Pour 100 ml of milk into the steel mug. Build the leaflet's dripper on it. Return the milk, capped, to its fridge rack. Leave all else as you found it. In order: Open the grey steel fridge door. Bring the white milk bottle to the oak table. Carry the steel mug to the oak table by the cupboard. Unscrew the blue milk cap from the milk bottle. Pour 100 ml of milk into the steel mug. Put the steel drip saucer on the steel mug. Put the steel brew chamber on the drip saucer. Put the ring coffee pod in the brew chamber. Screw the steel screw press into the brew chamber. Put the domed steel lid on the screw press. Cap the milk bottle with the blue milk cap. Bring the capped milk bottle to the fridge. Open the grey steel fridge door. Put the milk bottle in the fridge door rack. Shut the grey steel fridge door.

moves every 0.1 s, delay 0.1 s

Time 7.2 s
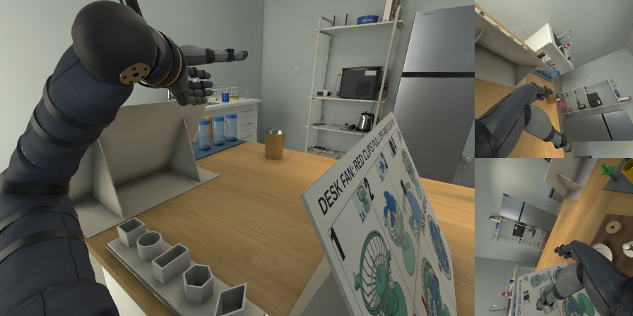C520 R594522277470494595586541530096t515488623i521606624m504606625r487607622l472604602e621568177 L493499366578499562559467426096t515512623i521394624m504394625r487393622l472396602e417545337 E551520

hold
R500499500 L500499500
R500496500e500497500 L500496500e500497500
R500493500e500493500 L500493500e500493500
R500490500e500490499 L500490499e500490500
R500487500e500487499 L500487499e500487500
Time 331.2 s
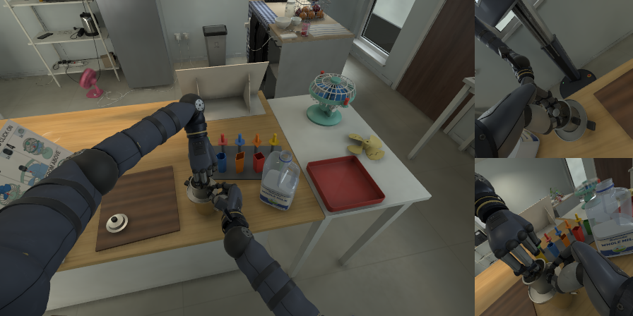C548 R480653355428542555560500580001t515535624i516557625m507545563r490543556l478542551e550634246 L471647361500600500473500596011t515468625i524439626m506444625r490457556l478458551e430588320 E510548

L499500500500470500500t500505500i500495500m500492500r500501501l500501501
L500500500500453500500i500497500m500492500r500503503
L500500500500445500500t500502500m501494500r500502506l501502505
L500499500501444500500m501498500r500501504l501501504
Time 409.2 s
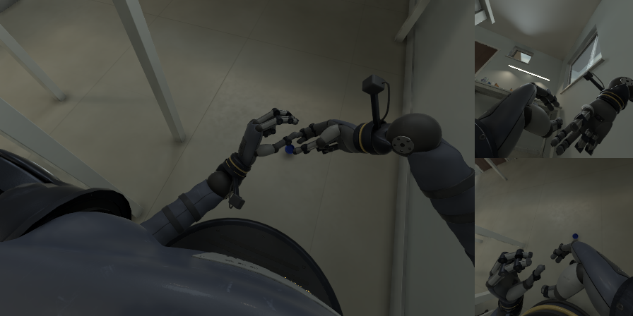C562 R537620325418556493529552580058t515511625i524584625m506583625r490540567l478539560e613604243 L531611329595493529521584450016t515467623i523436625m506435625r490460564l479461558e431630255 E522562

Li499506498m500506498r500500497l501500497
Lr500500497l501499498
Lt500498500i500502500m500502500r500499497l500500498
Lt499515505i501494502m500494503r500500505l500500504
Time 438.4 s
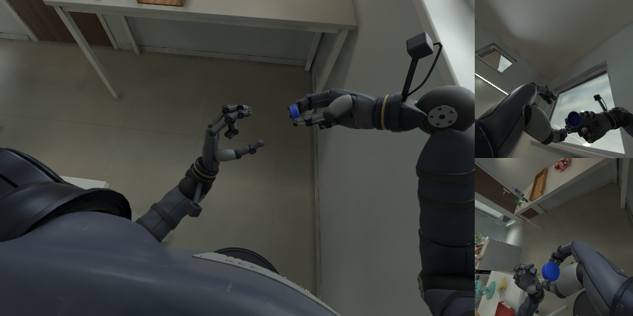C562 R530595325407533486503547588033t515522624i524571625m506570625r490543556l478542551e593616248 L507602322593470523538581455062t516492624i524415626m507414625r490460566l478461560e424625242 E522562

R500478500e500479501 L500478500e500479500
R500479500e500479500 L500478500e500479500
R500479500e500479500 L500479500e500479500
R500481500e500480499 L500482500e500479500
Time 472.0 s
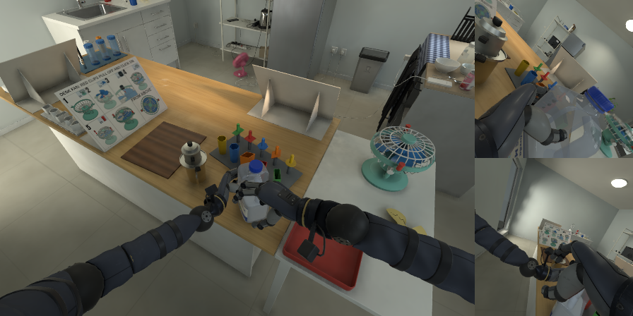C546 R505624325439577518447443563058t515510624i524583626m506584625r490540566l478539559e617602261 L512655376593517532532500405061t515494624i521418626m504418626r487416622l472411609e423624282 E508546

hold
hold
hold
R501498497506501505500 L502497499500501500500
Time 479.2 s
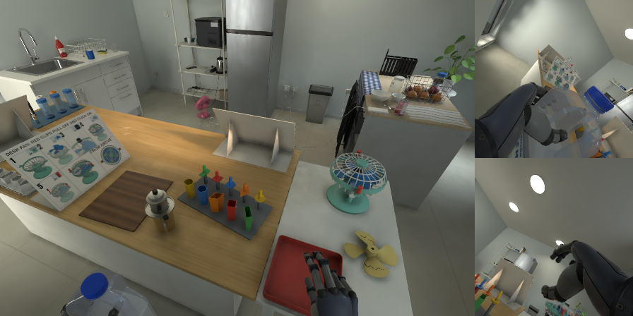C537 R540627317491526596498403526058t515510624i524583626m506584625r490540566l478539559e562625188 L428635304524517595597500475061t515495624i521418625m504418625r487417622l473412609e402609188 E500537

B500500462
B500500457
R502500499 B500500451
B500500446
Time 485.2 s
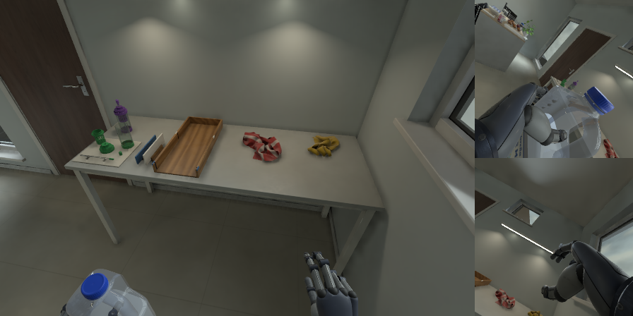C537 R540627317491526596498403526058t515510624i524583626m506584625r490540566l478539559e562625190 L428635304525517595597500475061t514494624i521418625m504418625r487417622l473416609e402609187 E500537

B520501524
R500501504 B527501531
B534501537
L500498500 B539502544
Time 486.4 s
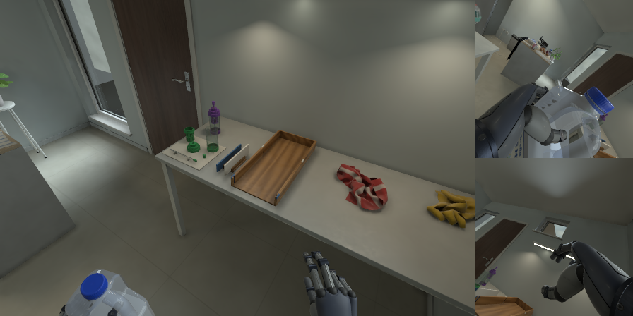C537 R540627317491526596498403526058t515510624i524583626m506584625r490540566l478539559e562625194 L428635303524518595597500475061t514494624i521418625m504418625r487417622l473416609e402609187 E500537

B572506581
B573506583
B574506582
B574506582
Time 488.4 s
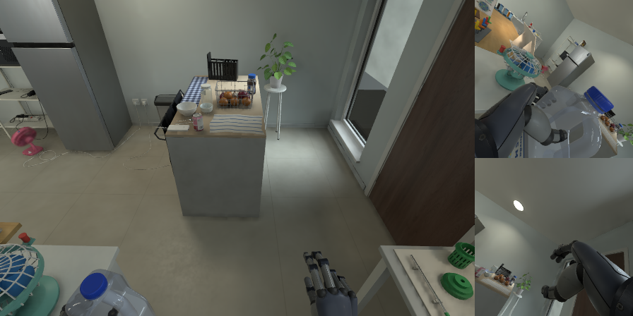C537 R540628317491526596498404526058t515510624i524583626m506584625r490540566l478539559e562625188 L428635303524518595597500475061t515494624i520418625m503418625r487417622l472418609e402609186 E500537

B505501502
B512501501
B526501501
B539501496
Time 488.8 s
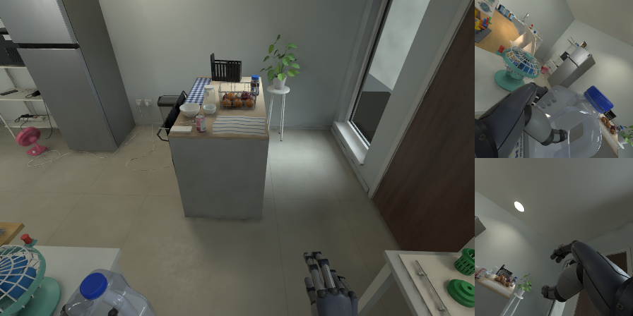C537 R540627317491525596498403525058t515510624i524583626m506584625r490540566l478539559e562625193 L428635304524517596597500476061t515495624i520418625m503418625r487417622l472418609e402609190 E500537

B550500492
Lt508451488r501507499l501503500 B557500491
B562499492
B563499492
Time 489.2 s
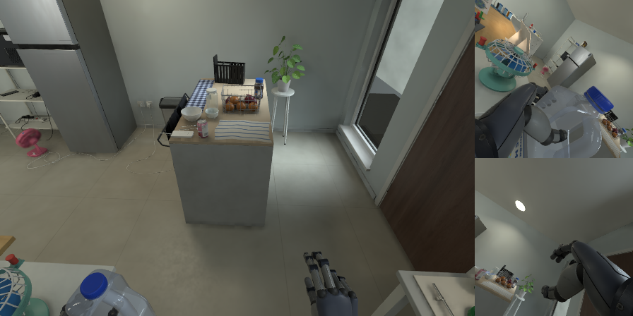C537 R540628317491526596498403526058t515510624i524583626m506584625r490540566l478539559e562625191 L428635303524518595597500475061t515495624i520418625m503418625r487417622l472418609e402609189 E500537

B562499493
B557499495
R501500499 L501498499 B549498495
B539498496
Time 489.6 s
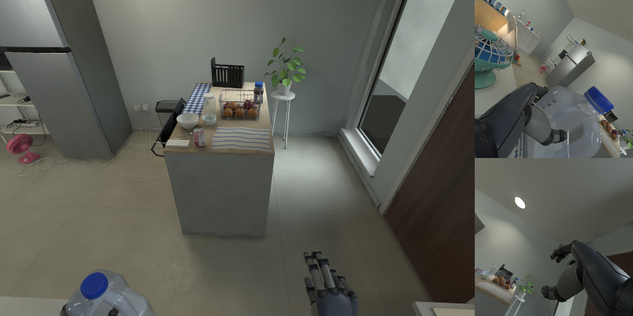C537 R540628317491526596498404526058t515510624i524583626m506584625r490540566l478539559e562625190 L428635303524518595597500476061t514495624i520418625m503418625r487417622l473418609e402609188 E500537

B527498498
B513499500
hold
hold
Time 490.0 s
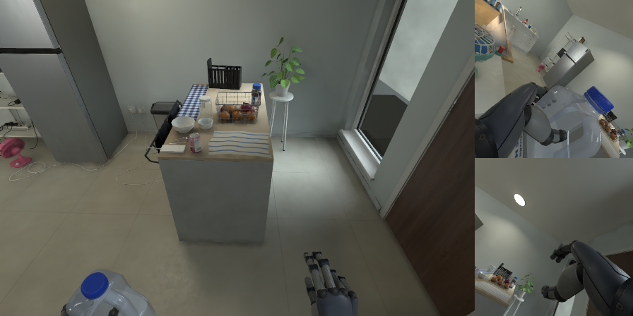C538 R540628316491526596498404526058t515510624i524583626m506584625r490540566l478539559e562625187 L428635303524518595597500476061t515495624i520418625m503418625r487417622l473418609e402609185 E500537

hold
hold
hold
hold
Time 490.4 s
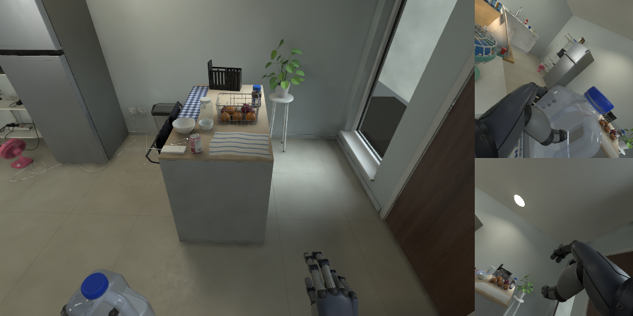C537 R540628317491526596498403526058t515510624i524583626m506584625r490540566l478539559e562625188 L428635304524518595597500475061t514495624i520418625m503418625r487417622l473418609e402609186 E500537

hold
hold
B501500500
B507500499
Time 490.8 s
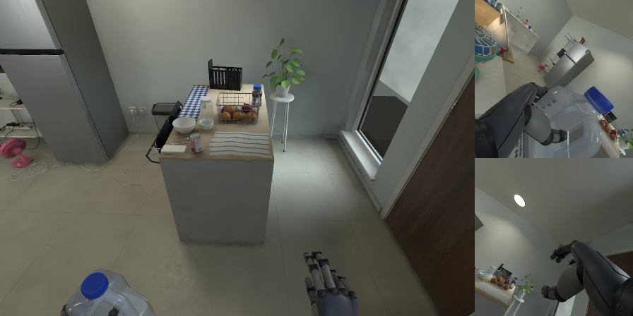C537 R540627317491526596498403526058t515510624i524583626m506584625r490540566l478539559e562625189 L428635304524518595597500475061t514495624i520418625m503418625r487417622l473418609e402609187 E500537

B518500498
B529500497
B539500497
B548500496
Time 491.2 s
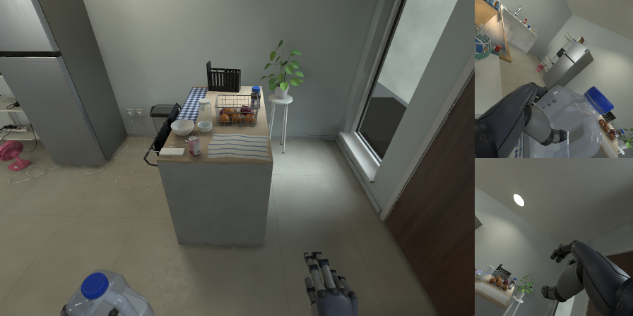C537 R540627317491526596498403526058t515510624i524583626m506584625r490540566l478539559e562625192 L428635304524517595597500475061t514495624i520419625m503418625r487417622l473418609e402609190 E500537

B556500494
Ll499503501 B562500493
B566500493
B567500492
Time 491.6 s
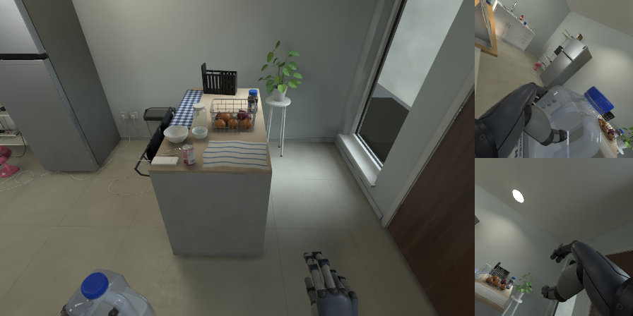C537 R540627317491526596498403526058t515510624i524583626m506584625r490540566l478539559e562625192 L428635304524518595597500475061t514495624i520418625m503418625r487417622l472418609e402609191 E500537

Lr500507499l500502500 B567499492
B565499492
B561500494
B554500495
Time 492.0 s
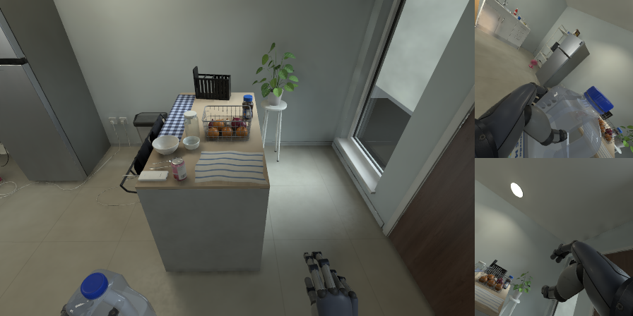C537 R540628317491526596498403526058t515510624i524583626m506584625r490540566l478539559e562625191 L428635303524518595597500475061t514495624i520418625m503418625r487417622l472418609e402609189 E500537

B547500494
B538500495
B528500497
B516500498
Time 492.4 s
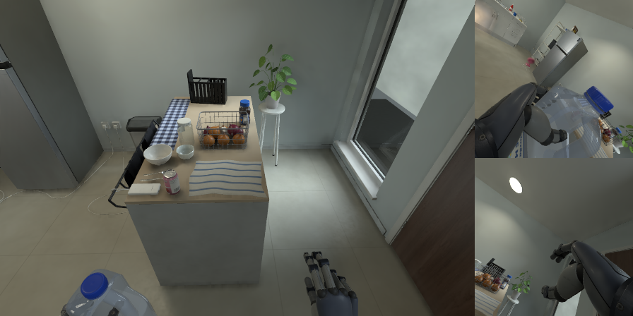C537 R540628316491526596498404526058t515510624i524583626m506584625r490540566l478539559e562625188 L428635303524518595597500476061t514495624i520418625m503418625r487417622l472418609e402609187 E500537

B507500500
B504500504
B508500511
B515500519
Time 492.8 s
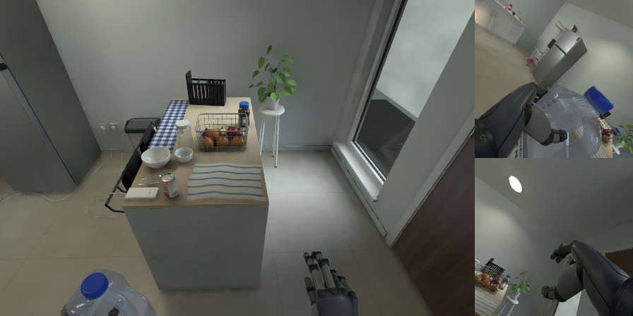C537 R540627317491526596498403526058t515510624i524583626m506584625r490540566l478539559e562625190 L428635304524517595597500476061t514495624i520418625m503418625r487417622l472418609e402609187 E500537

B522500526
B528501533
B533501540
R499500500 L499498499 B538502546
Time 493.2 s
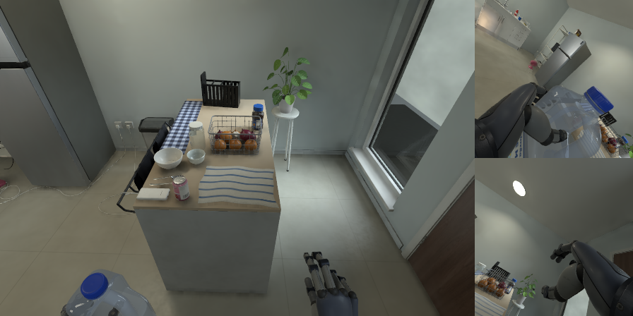C537 R540628317491526596498403526058t515510624i524583626m506584625r490540566l478539559e562625191 L428635303524518595597500475061t514495624i520418625m503418625r487417622l472418609e402609187 E500537

B543502551
Lt507451488m502514496l501503500 B548502557
B553503561
B557504568
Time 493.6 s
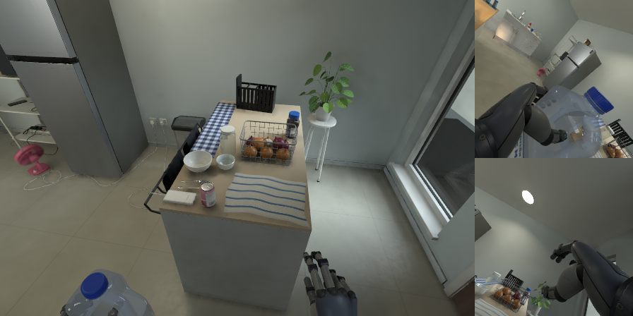C537 R540627317491526596498403526058t515510624i524583626m506584625r490540566l478539559e562625194 L428635304524517595597500475061t514495624i520418625m504418625r487417622l472418609e402609188 E500537

R500500501 L500499500 B560504571
B563504573
L499498498 B566505576
B568505580
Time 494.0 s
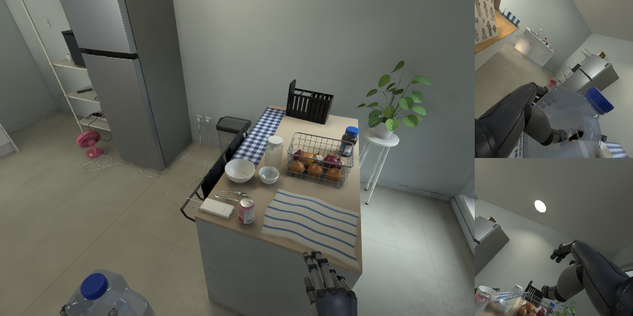C537 R540628317491526596498403526058t515510624i524583626m506584625r490540566l478539559e562625194 L428635303524517595597500475061t514495624i520419625m504418625r487417622l473418609e402609187 E500537

B570505582
B571506583
B572506585
B572506584
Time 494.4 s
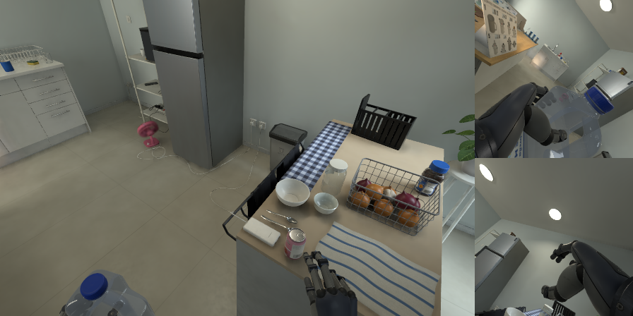C537 R540628317491526596498403526058t515510624i524583626m506584625r490540566l478539559e562625194 L428635303524518595597500476061t514495624i520419625m504418625r487417622l473418609e402609187 E500537

B572506583
B571506582
B570506580
B568505579
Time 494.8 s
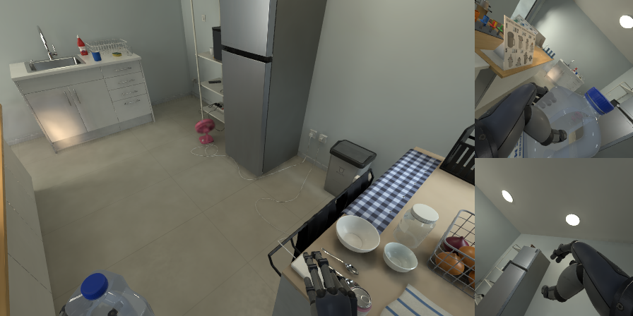C537 R540628317491526596498403526058t515510624i524583626m506584625r490540566l478539559e562625194 L428635303524518595597500475061t514495624i520419625m504418625r487417622l473418609e402609187 E500537

B565505576
B562505573
B560505569
B556504564
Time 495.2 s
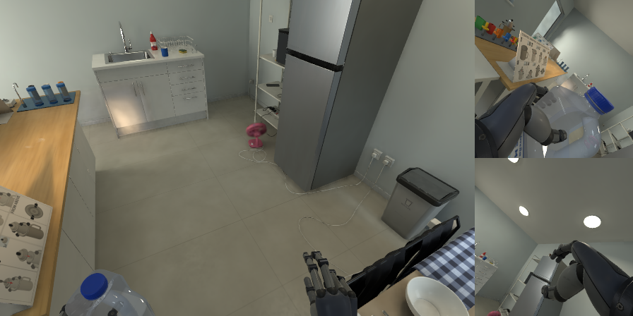C537 R540628317491526596498403526058t515510624i524583626m506584625r490540566l478539559e562625193 L428635303524518595597500475061t514495624i520419625m504418625r487417622l473418609e402609187 E500537

B552504559
B547503554
B542503548
B537502542
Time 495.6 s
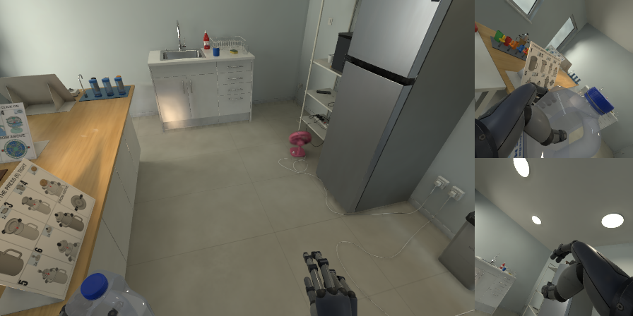C537 R540628317491526596498403526058t515510624i524583626m506584625r490540566l478539559e562625191 L428635303524518595597500475061t514495624i520419625m504418625r487417622l473418609e402609186 E500537

B532502535
L501497498t510451489m500515497l499504501 B526502528
B520501521
R502499497 B514501513
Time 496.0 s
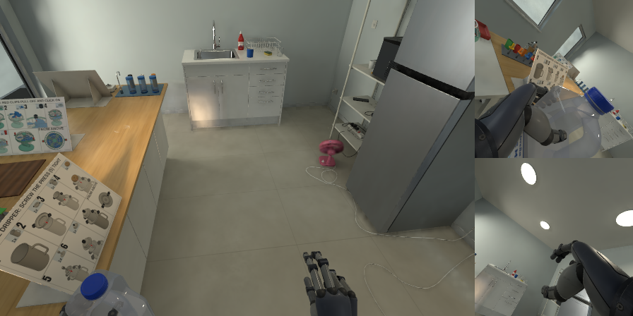C537 R540628317491526596498403526058t515510624i524583626m506584625r490540566l478539559e562625189 L428635303524518595597500475061t514495624i520418625m503418625r487417622l472418609e402609186 E500537

B508501508
Lt508451488r501507499l500502500 B504501503
B506501499
L501498498 B514501494
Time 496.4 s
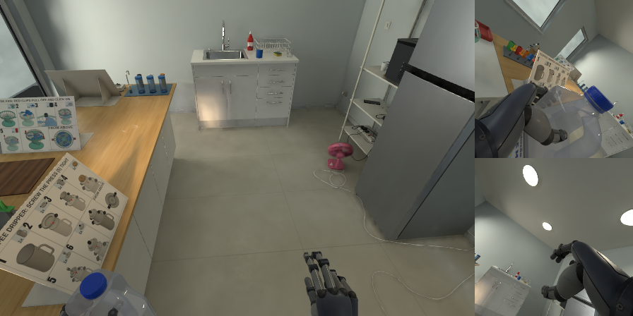C537 R540628317491526596498403526058t515510624i524583626m506584625r490540566l478539559e562625189 L428635304524518595597500475061t515495624i520418625m503418625r487417622l472418609e402609187 E500537

B524501488
B533500479
L501499506 B542499471
B549499467
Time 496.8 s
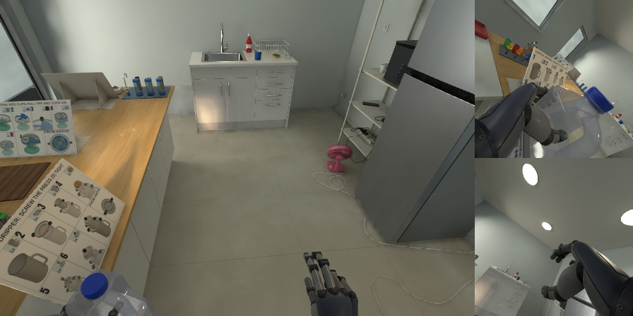C537 R540627317491526596498403526058t515510624i524583626m506584625r490540566l478539559e562625191 L428635304524518595597500475061t514494624i520418625m503418625r487417622l472418609e402609191 E500537

L502498501 B555498465
R502500500 B561497462
B566497461
B569496462
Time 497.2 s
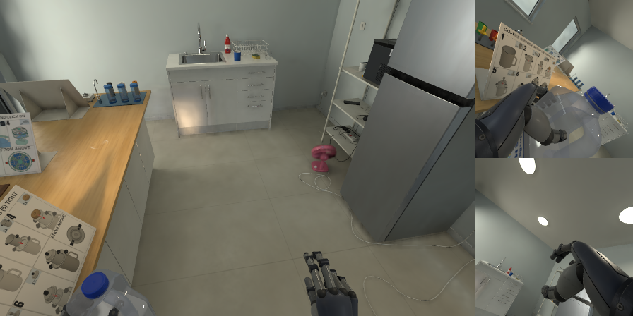C537 R540627317491526596498403526058t515510624i524583626m506584625r490540566l478539559e562625192 L428635304524517595597500475061t515494624i520418625m503418625r487417622l472418609e402609192 E500537

Lt508451488l501503500 B570496461
B571496463
B570496465
B568496467
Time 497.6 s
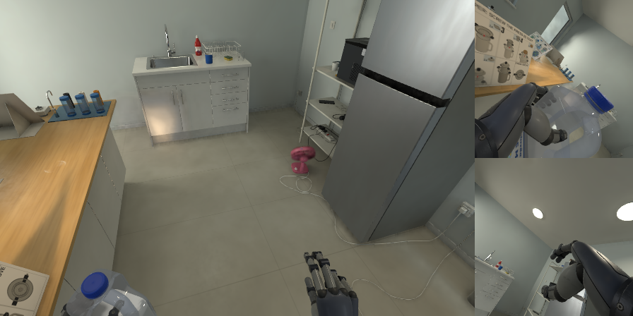C537 R540628317491526596498403526058t515510624i524583626m506584625r490540566l478539559e562625191 L428635304524518595597500475061t514494624i520418625m503418625r487417622l473418609e402609191 E500537

B564497470
B560497474
B554497476
R501499497 B547497479
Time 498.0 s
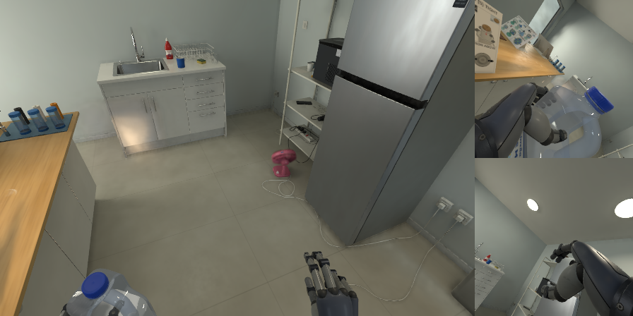C537 R540628317491526596498403526058t515510624i524583626m506584625r490540566l478539559e562625190 L428635304524518595597500476061t514494624i520418625m503418625r487417622l473418609e402609190 E500537

B539498484
R500499496 B531498489
L500497495 B522498493
B513499497
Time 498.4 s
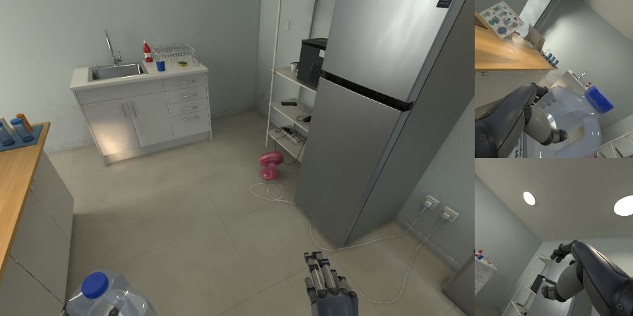C537 R540628316491526596498404526058t515510624i524583626m506584625r490540566l478539559e562625188 L428635303524518595597500476061t514494624i520418625m503418625r487417622l473418609e402609187 E500537

hold
hold
hold
hold
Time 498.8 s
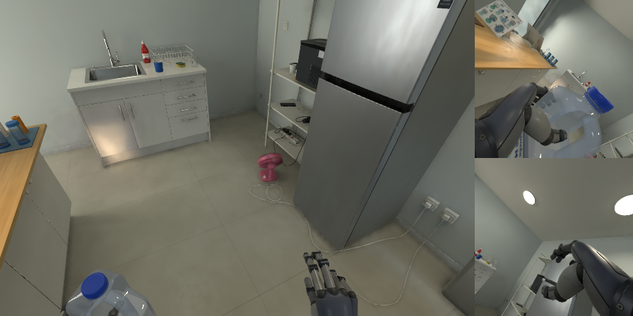C537 R540628317491526596498403526058t515510624i524583626m506584625r490540566l478539559e562625188 L428635304524518595597500476061t514494624i520418625m503418625r487417622l473418609e402609187 E500537

Lt507451488m501515496l500504501
R501500501
hold
Lt508451488l500503500
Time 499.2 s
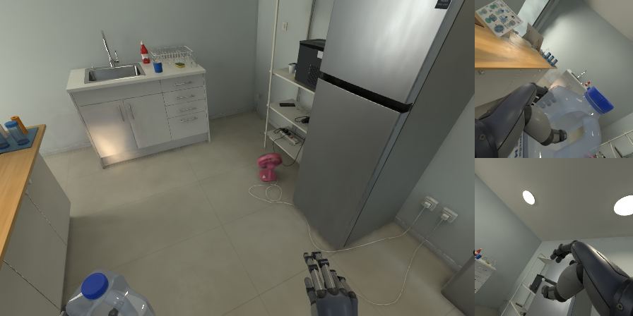C537 R540628317491526596498403526058t515510624i524583626m506584625r490540566l478539559e562625188 L428635303524518595597500475061t514495624i520418625m503418625r487417622l472418609e402609186 E500537

hold
hold
B501500500
B503500501
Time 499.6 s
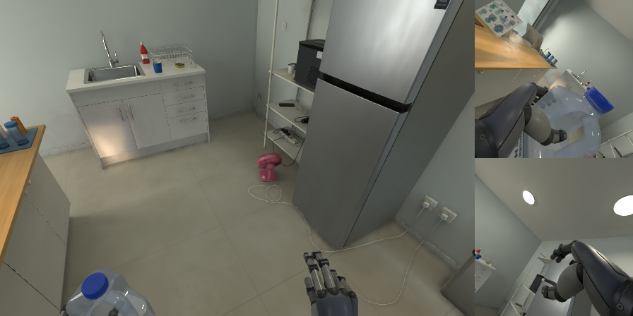C537 R540627317491526596498403526058t515510624i524583626m506584625r490540566l478539559e562625189 L428635304524518595597500475061t514495624i520418625m503418625r487417622l472418609e402609187 E500537

B508500503
B513500506
B518500510
B522500513
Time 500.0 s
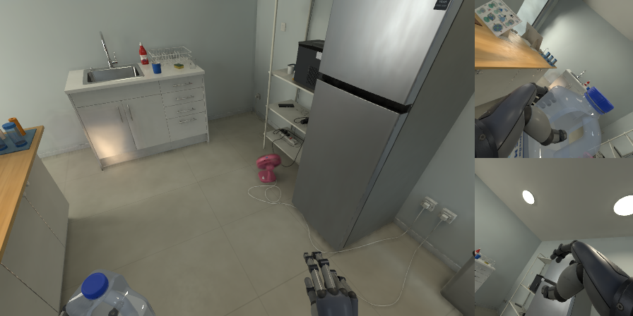C537 R540627317491526596498403526058t515510624i524583626m506584625r490540566l478539559e562625190 L428635304524517595597500475061t514495624i520418625m503418625r487417622l472418609e402609188 E500537

B527501515
B532501517
B536501517
B540501518
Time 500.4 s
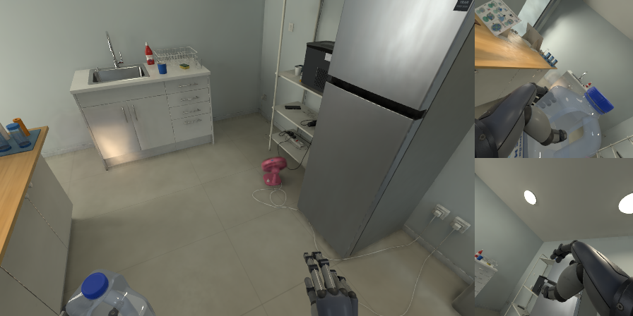C537 R540627317491526596498403526058t515510624i524583626m506584625r490540566l478539559e562625191 L428635304524517595597500476061t514495624i520418625m503418625r487417622l472418609e402609189 E500537

B544502520
L500498500 B548502521
B552502520
B555502520
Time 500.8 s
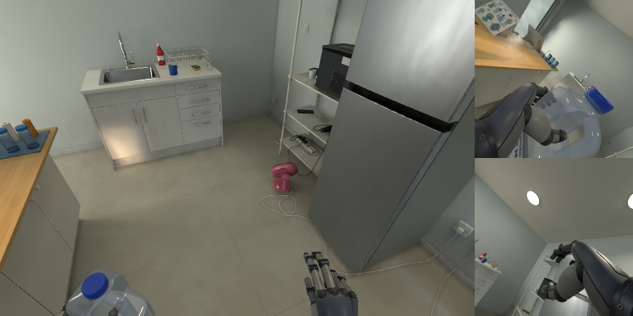C537 R540627317491526596498403526058t515510624i524583626m506584625r490540566l478539559e562625192 L428635304524518595597500475061t514495624i520418625m503418625r487417622l472418609e402609189 E500537

B558502521
B562502521
R500500500 B565502522
B567503522
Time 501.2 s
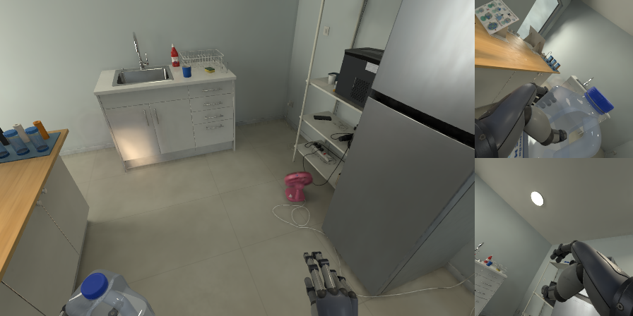C537 R540627317491526596498403526058t515510624i524583626m506584625r490540566l478539559e562625193 L428635304524518595597500475061t514494624i520418625m503418625r487417622l472418609e402609189 E500537

B569503522
B571502521
B572502521
B573502524
